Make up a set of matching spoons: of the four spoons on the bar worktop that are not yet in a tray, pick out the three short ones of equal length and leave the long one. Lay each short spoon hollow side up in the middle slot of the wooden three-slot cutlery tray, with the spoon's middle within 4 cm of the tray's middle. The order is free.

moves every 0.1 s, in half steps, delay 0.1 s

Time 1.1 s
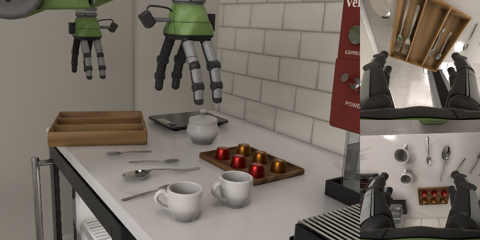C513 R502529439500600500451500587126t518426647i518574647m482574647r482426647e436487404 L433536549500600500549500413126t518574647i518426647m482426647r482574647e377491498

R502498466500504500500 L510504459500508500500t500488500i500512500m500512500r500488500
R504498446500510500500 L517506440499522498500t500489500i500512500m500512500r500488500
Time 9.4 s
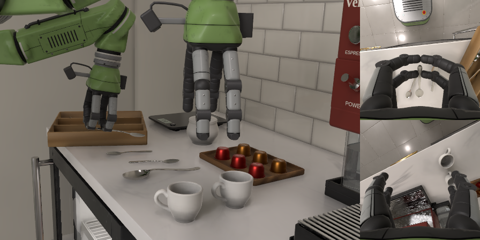C513 R509529388500600500489500599126t518426647i518574647m482574647r482426647e435489382 L450561485483598493463501593000t518507630i518494630m482490630r482510630e387513472

L446500620499512509500
L448500619499512509500
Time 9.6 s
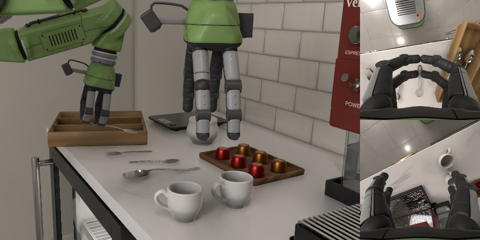C513 R509529388500600500489500599126t518426647i518574647m482574647r482426647e435489382 L444561498479598492468500595000t518507630i518494630m482490630r482510630e385512477

L448500619499512509500
L447500617501512508500
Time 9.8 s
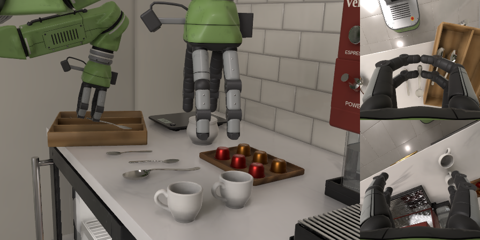C513 R509529388500600500489500599126t518426647i518574647m482574647r482426647e435489382 L439562511476597492472501596000t518507630i518494630m482490630r482510630e384510482

L447500617501512508500
L447500617500514506500
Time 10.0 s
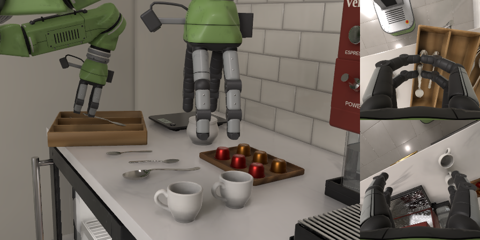C513 R509529388500600500489500599126t518426647i518574647m482574647r482426647e435489382 L433562523473596493476500597000t518507630i518494630m482490630r482510630e384509488

L451498610500512506500
L457500595502508506500
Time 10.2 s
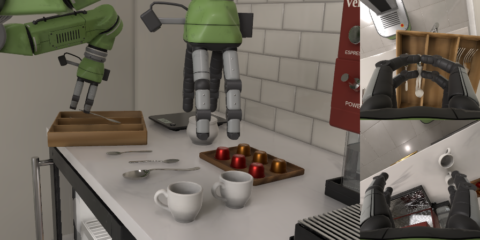C513 R509529388500600500489500599126t518426647i518574647m482574647r482426647e435489382 L428562535470595493481501598000t518507630i518494630m482490630r482510630e384509494

L465498574
R497498499 L475498552503502501500
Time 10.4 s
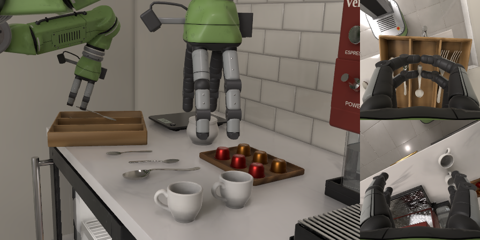C513 R509529389500600500489500599126t518426647i518574647m482574647r482426647e435489382 L424562545468594494483501599000t518507630i518494630m482490630r482510630e384509499

L484498530502502499500
L493498511
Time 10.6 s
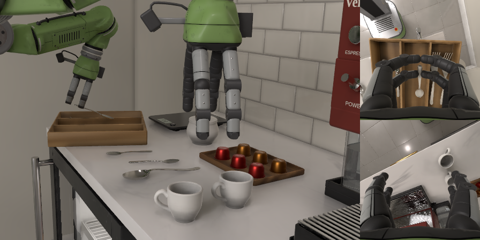C513 R509528389500600500489500599126t518426647i518574647m482574647r482426647e435489382 L422562550468594494483500599000t518507630i518494630m482490630r482510630e384509502

hold
hold
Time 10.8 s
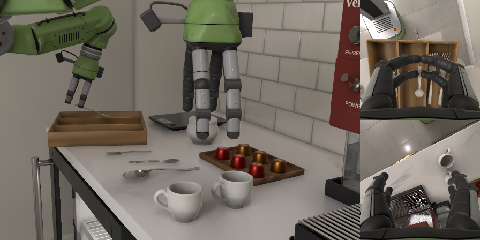C513 R509528389500600500489500599126t518426647i518574647m482574647r482426647e435489382 L421562551468595495484500599000t518507630i518494630m482490630r482510630e383510503

hold
hold
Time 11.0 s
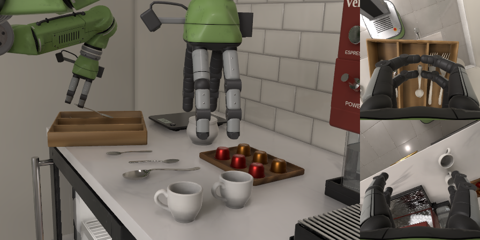C513 R509528388500600500489500599126t518426647i518574647m482574647r482426647e435489382 L421562550468595495484500599000t518507630i518494630m482490630r482510630e383510503

hold
L499500496
Le504454501
hold
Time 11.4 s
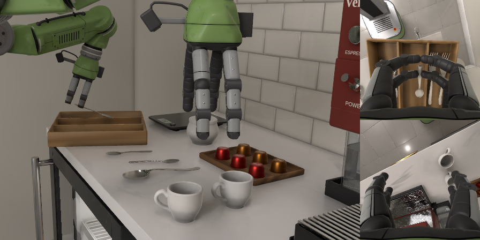C513 R509528389500600500489500599126t518426647i518574647m482574647r482426647e435489382 L421562550468595495484500599000t518507630i518494630m482490630r482510630e383510503

hold
L502512499
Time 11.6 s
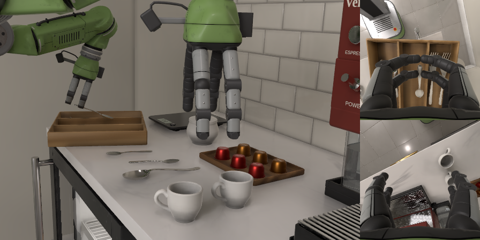C513 R509528389500600500489500599126t518426647i518574647m482574647r482426647e435489382 L422562550468595495484500599000t518507630i518494630m482490630r482510630e384510503

L504528499499502498500e505514503
L502536499e502514499
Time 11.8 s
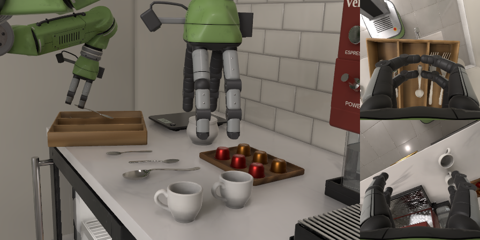C513 R509528388500600500489500599126t518426647i518574647m482574647r482426647e435489382 L422563550468595495484500599000t518507630i518494630m482490630r482510630e384511503

L499536498499502498500e499512498
L497526499501502497500e500508500
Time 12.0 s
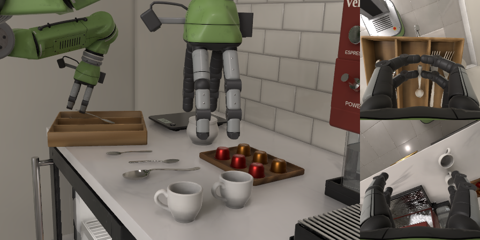C513 R509529389500600500489500599126t518426647i518574647m482574647r482426647e435489382 L422567550468595495485500599000t518507630i518494630m482490630r482510630e384512503

L497516499
hold
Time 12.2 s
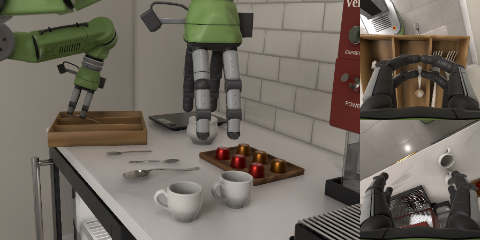C513 R509529389500600500489500599126t518426647i518574647m482574647r482426647e435489382 L423570550469595495485500599000t518507630i518494630m482490630r482510630e384513502

L497500499
hold
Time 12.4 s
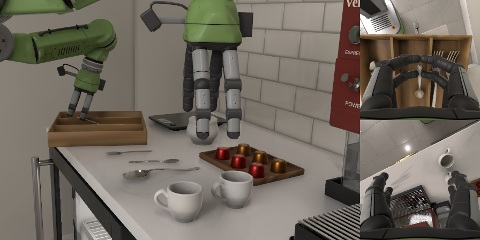C513 R509528389500600500489500599126t518426647i518574647m482574647r482426647e435489382 L423571550469595495485500599000t518507630i518494630m482490630r482510630e383514502

hold
Lt500500499i500501500m500502499r500498499
Lt500504500i500496500m500499499r500501499
Lt500507501i500492501m500495500r500505500
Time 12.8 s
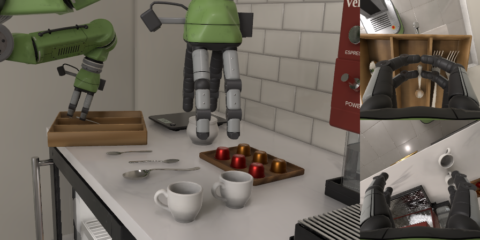C513 R509529389500600500489500599126t518426647i518574647m482574647r482426647e435489382 L423571550469595495485500599000t518508630i518494630m482490630r482510630e383514502

Lt500507501i500491501m500494501r500506501
Lm500495501r500505501
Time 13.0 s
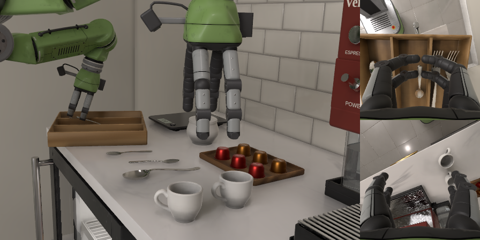C513 R509528389500600500489500599126t518426647i518574647m482574647r482426647e435489382 L423571550469595495485500599004t518511630i518491630m482489630r482511630e383514502

hold
Lt500501500
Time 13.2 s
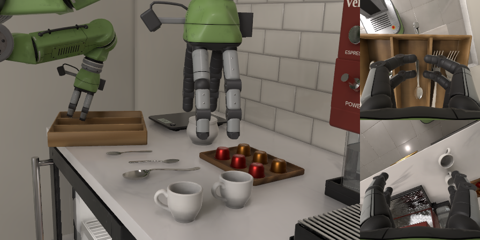C513 R509528389500600500489500599126t518426647i518574647m482574647r482426647e435489382 L423571550469595496485500599013t518515630i518486631m482485631r482515631e383514502

hold
L497490499
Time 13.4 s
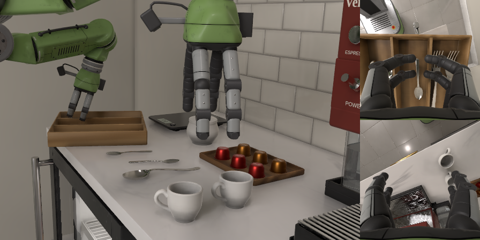C513 R509528389500600500489500599126t518426647i518574647m482574647r482426647e435489382 L423571550469595496485500599015t518516630i518485631m482484631r482516631e383514502

L497476499
L508466485
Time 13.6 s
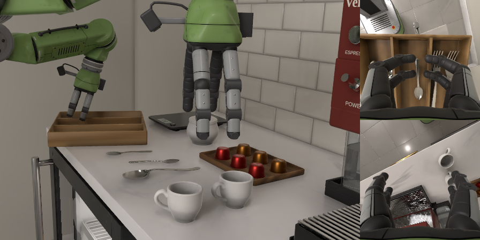C513 R509529389500600500489500599126t518426647i518574647m482574647r482426647e435489382 L423571550469595496485500599015t518516630i518484631m482484631r482516631e383513502

L525464461499502496500
L544472434500504494500
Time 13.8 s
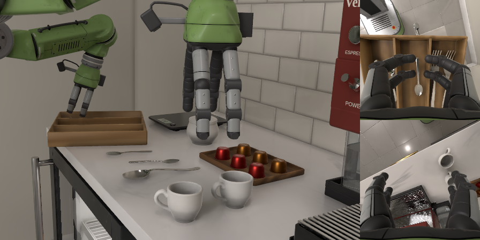C513 R509528389500600500489500599126t518426647i518574647m482574647r482426647e435489382 L423567549469595496485500599015t518516630i518484631m482484631r482516631e384511502

L556482413501504491500
L565492402501504489500
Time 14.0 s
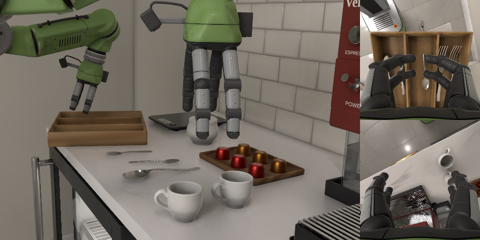C513 R509528389500600500489500599126t518426647i518574647m482574647r482426647e435489382 L428564543472596496487500599015t518516630i518484631m482484631r482516631e384509498

L569498399500506487500
L569498399500506487500
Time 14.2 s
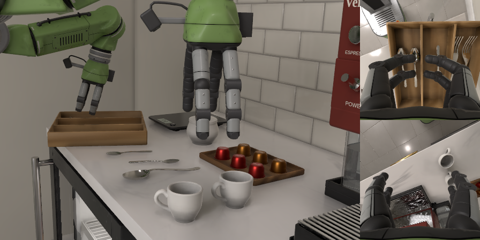C513 R509528388500600500489500599126t518426647i518574647m482574647r482426647e435489382 L435563533475597498489500599015t518516630i518484631m482484631r482516631e386509493

L569498400500506487500
L567498401500506487500
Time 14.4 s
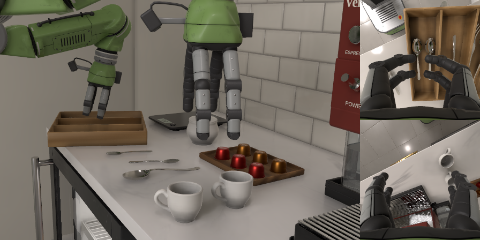C513 R509529388500600500489500599126t518426647i518574647m482574647r482426647e435489382 L443563522479598499491500600015t518516630i518484631m482484631r482516631e387510488

L567500401500504487500
L567500401498504488500
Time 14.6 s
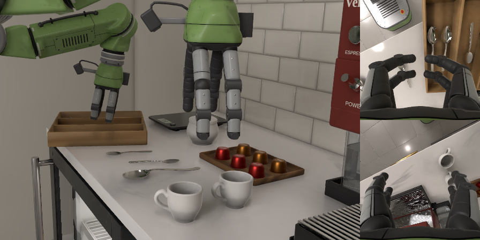C513 R509529388500600500489500599126t518426647i518574647m482574647r482426647e435489382 L451563512483599500493499600015t518516630i518484631m482484631r482516631e389510484

L567500401498506486500
L559512414498506488500
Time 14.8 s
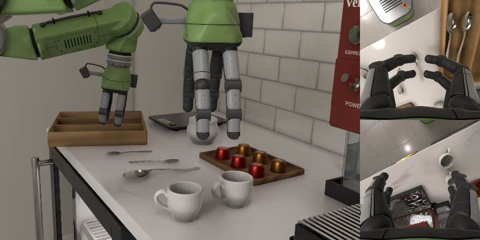C513 R509529388500600500489500599126t518426647i518574647m482574647r482426647e435489382 L458564502487599500494499600015t518516630i518484631m482484631r482516631e392509479

L544532434499504490500
L525542461500502494500
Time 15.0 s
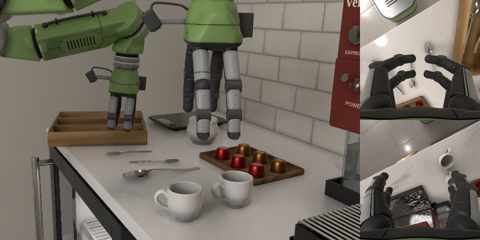C513 R509529388500600500489500599126t518426647i518574647m482574647r482426647e435489382 L465565492491600500497500600015t518516630i518484631m482484631r482516631e395510476

L508542485
L498528501
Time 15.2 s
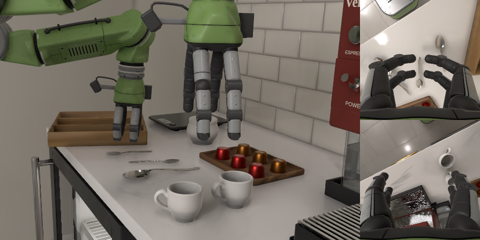C513 R509529388500600500489500599126t518426647i518574647m482574647r482426647e435489382 L469569487493600500498500600015t518516630i518484631m482484631r482516631e396511473

L495514504499500498500
hold
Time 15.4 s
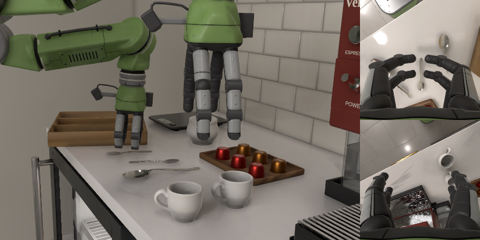C513 R509529388500600500489500599126t518426647i518574647m482574647r482426647e435489382 L469573486494600500498500600015t518516630i518484631m482484631r482516631e396513473

hold
hold
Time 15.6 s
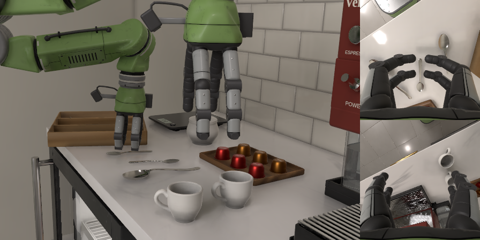C513 R509529389500600500489500599126t518426647i518574647m482574647r482426647e435489382 L469573487494600500498500600015t518516630i518484631m482484631r482516631e396513473

hold
hold
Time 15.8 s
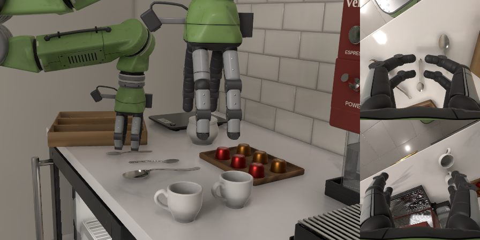C513 R509529388500600500489500599126t518426647i518574647m482574647r482426647e435489382 L469573487494600500498500600015t518516630i518484631m482484631r482516631e396513473

L495498504
hold
